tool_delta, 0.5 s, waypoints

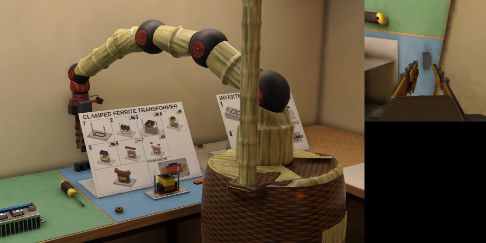R -388 516 1816, 0 100 0, -65 0 76, 42. Base. Camera 1420, 0 23 97, 100 0 0

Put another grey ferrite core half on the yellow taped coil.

R498504555500501500480
